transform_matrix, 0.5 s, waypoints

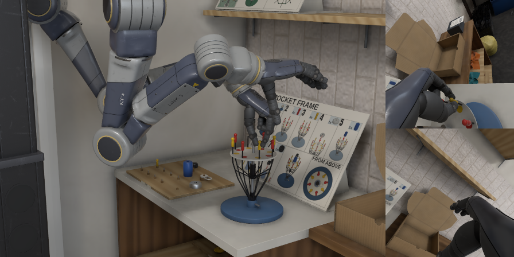R 380 -360 377, 57 -9 -82, 81 -14 58, 96, tips 15 -12 123, 21 106 124, 4 106 125, -13 107 122, -28 104 102. L 505 -136 219, 0 -1 -100, -46 89 -1, 0, tips 16 -38 124, 17 -55 126, 6 -45 63, -10 -43 56, -22 -42 51. Base. Camera -487 -1110 597, 60 76 -24, 78 -62 0
right matrix: 0.165 0.807 0.567 0.380 0.986 -0.135 -0.095 -0.360 0.000 0.575 -0.818 0.377; gripper: 0.096; thumb: 0.015 -0.012 0.123; index: 0.021 0.106 0.124; middle: 0.004 0.106 0.125; ring: -0.013 0.107 0.122; little: -0.028 0.104 0.102
left matrix: -0.890 -0.456 -0.001 0.505 -0.456 0.890 -0.009 -0.136 0.005 -0.008 -1.000 0.219; gripper: 0.000; thumb: 0.016 -0.038 0.124; index: 0.017 -0.055 0.126; middle: 0.006 -0.045 0.063; ring: -0.010 -0.043 0.056; little: -0.022 -0.042 0.051
base: 0.000 0.000 0.000

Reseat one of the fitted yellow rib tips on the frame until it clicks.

right matrix: 0.165 0.807 0.568 0.381 0.986 -0.135 -0.095 -0.360 0.000 0.576 -0.818 0.377
left matrix: -0.890 -0.455 -0.005 0.505 -0.455 0.890 -0.004 -0.135 0.006 -0.002 -1.000 0.226; gripper: 0.002; thumb: 0.016 -0.036 0.123; index: 0.017 -0.055 0.125; middle: 0.006 -0.044 0.068; ring: -0.010 -0.042 0.060; little: -0.021 -0.041 0.055
